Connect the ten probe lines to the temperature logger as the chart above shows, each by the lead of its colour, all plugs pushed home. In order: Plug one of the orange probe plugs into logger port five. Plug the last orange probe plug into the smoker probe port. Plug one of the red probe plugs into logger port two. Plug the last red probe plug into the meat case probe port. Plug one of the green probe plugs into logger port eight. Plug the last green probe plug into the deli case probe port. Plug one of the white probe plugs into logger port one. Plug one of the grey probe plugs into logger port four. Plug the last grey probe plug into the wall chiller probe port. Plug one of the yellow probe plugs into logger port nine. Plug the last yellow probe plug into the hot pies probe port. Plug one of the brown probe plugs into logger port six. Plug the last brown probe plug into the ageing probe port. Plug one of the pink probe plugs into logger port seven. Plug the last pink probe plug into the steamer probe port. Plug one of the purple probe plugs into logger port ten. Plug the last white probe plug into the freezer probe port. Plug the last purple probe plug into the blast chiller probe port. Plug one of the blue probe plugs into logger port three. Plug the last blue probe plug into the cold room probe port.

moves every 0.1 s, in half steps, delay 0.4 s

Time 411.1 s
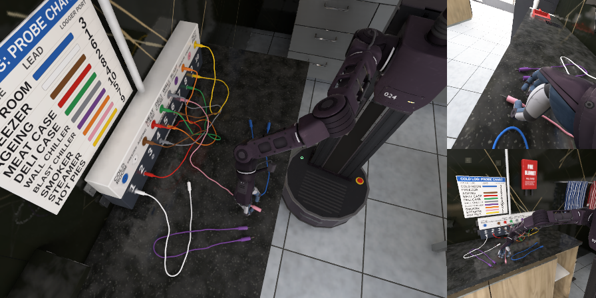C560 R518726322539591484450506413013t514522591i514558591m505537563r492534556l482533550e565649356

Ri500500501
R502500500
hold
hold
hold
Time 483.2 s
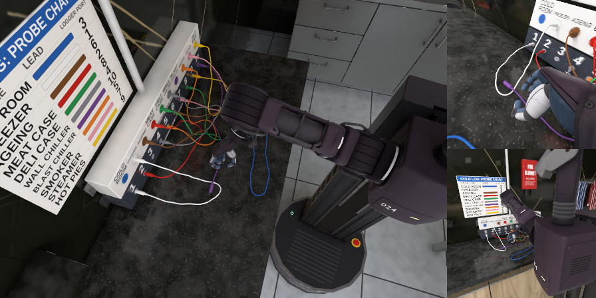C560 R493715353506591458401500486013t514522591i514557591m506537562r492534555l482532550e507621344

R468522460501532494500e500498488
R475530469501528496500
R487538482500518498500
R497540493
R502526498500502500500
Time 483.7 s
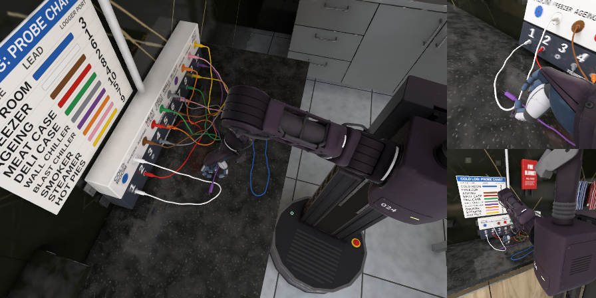C560 R484718344502591458400504505013t514522591i514557591m506537562r492534555l482532550e507618339

hold
hold
R502498498
hold
hold
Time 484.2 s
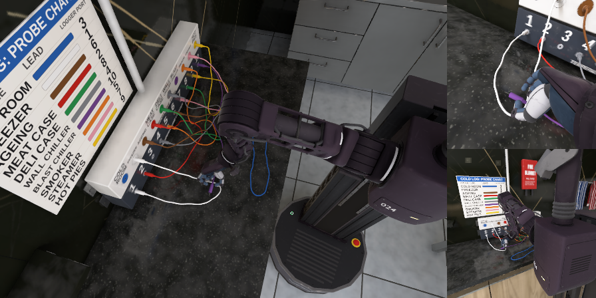C560 R481726341499591458401506516013t514522591i514557591m506537562r492534555l482532550e505623340

hold
R498514498
R496526499
R496530499
R500522500
hold
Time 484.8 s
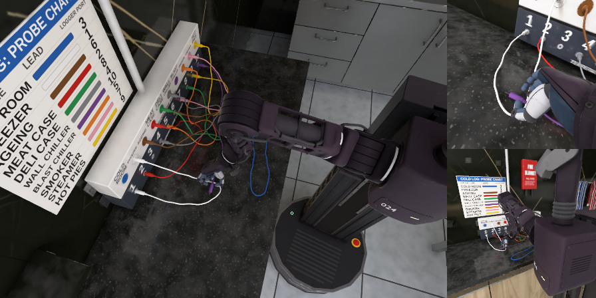C560 R481726341499591458401506516013t514522591i514557591m506537562r492534555l482532550e505623340

R502502498
Rm500500501
hold
hold
Rt501501500i500499501m499500500
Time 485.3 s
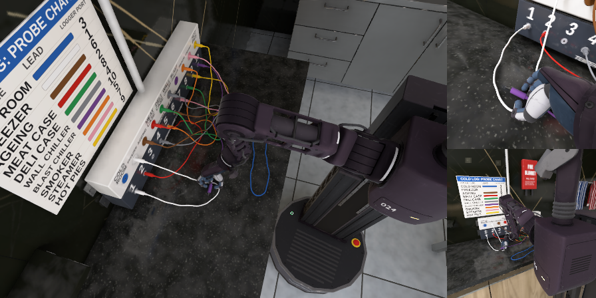C560 R481732341498590457401506516013t514522591i514557591m505537562r492534555l482532550e503628342

Rt501505500i500496501
hold
Ri500495500
R504502499i501495500m501500500
Rt500501500i501495500
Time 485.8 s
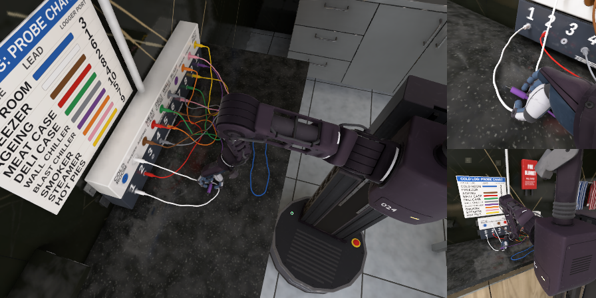C560 R481732341498591458401506516012t514522591i515557591m505537563r492534555l482532550e503628342

Rt500497500i500499500
Rt500507496i501492496m500500498r500500499l500501499
Rt502517490i503485490m500500497r500500498l501500498
Rt503522487i504481487l501500498
Rt502516492i503486492m500500497r500500498l501500498
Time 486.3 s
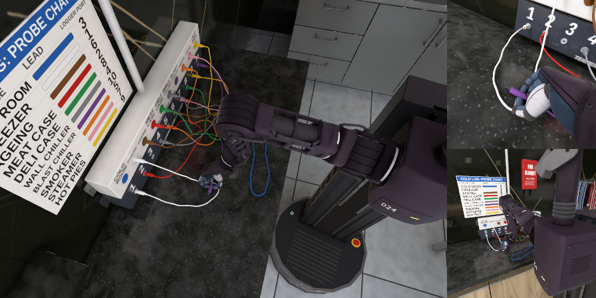C560 R481732341498591458401506516004t515527591i516551591m505537563r492534555l482532550e503628342

Rt501511495i502490495r500500498l501500498
Rt501508497i501492497m500500497r500500498
Rr500500498l500500498
Rt501507497i501493497m500500497r500500498l500500498
Rr500500498
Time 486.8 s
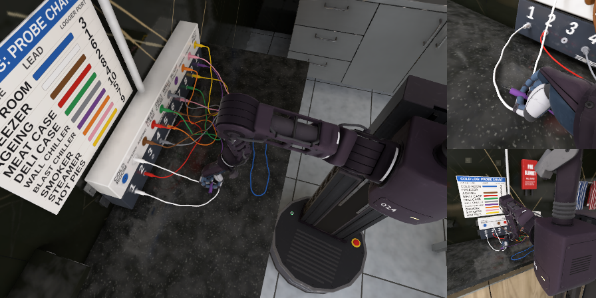C560 R481732341499591458401506516000t515529589i516548590m505537560r492534553l483533548e503628342

Rt501506498i501494498m500500498r500500498l500500498
R500496498m500500498r500501498
R500476498t501507497i501493497l500501499
R502450498500502500500m500501498
R504426503500510498500r500501499e525434474
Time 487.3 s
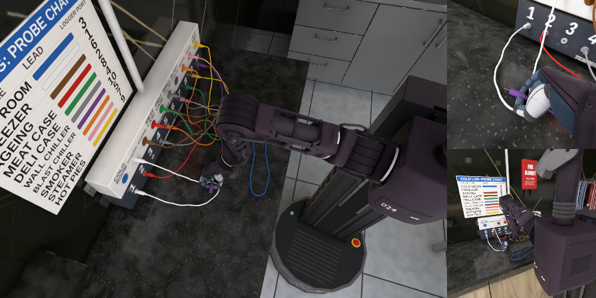C560 R481732341499591458401506516001t514529590i515548591m506537555r492534550l482533545e503628342

R505414509499518496500l500501499
R503422519497528493500
R503434529497536491500t501509496i502491495r499501499
R503444541497540491500t501511495i502490494l500501500
R504450549497540491500t502509496i502491496e526464480
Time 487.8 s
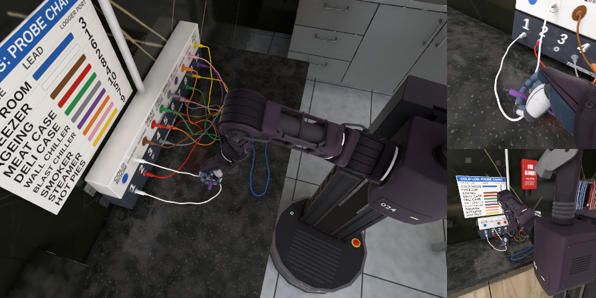C560 R481721342498591458402507520002t514529590i515548592m506538552r492535548l482534544e506620338

R505458556497538491500t502508497i501493497e518478481
R504466558497538491500t502507497e511486484
R504472562495538491500t501507497e510488502
R503476565495538493500i501493496e505494507
R505478568495538493500e498502502
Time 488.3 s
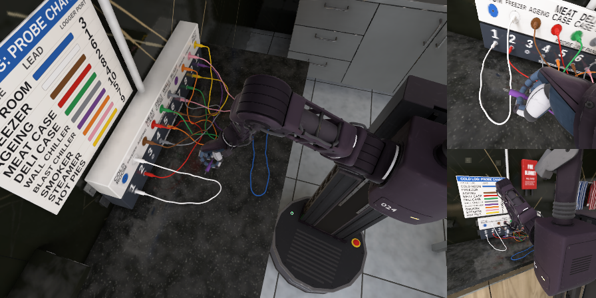C560 R481705352490590457414514550001t514529590i516548592m506538552r491536547l482535543e515605333

R503480565495540493500e492508497
R503480563495540495500e493508503
R503480563495538495500e493510507
R503480565493538495500e495508515
R501480567493540495500e490514512
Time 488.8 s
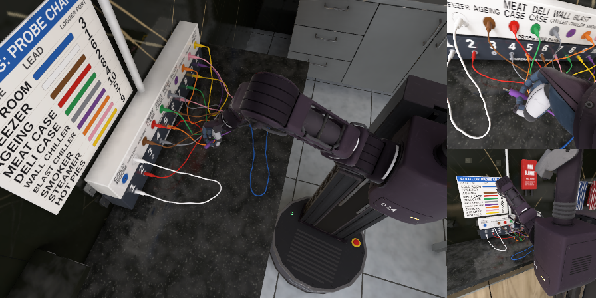C560 R481699368482589458437523574002t514529590i516548592m506538552r491536547l482535543e517602332

R501480567492540497500e484520509
R501478565492540497500
R501480565492540497500
R499480565492540499500
R499480565492540499500t502509496i502491495
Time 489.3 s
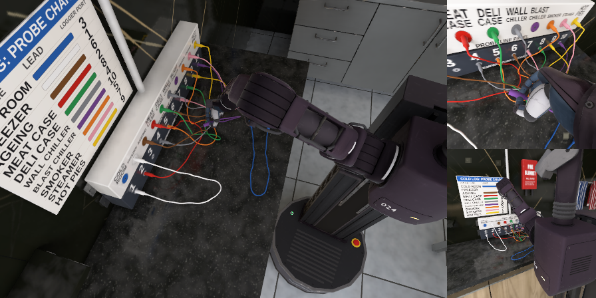C560 R481694386472588460466530589002t514529590i516548592m506538552r491536547l482535543e515604334

R497480566490540500500t502511495i502490494
R493484566492540501500t502512494i502489493
R486488567492538501500t502513493i500487492
R474494567492534501500t503515492i502486491
R464502567494530501500i503487491
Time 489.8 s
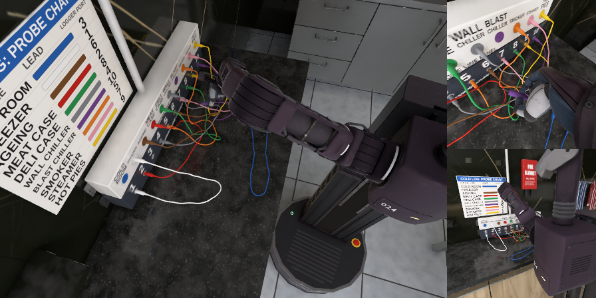C560 R480689403461586465499537593001t514529590i517548592m506538552r491536547l481535543e512610338

R452514557498518502500
R446522541
R451524524
R461520512
R477510504
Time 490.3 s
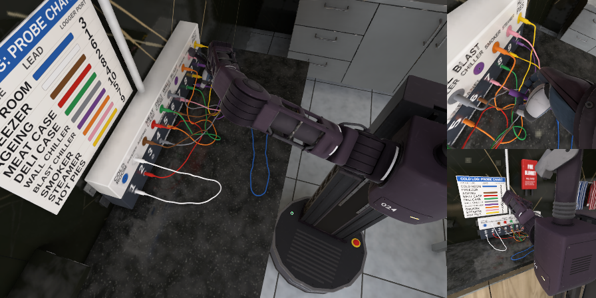C560 R473687421452583472526544586001t514529590i515547592m506538552r491536547l481535543e507622347

hold
Rt502510495i502491495
Rt501507497i501494497
hold
Rt502507497
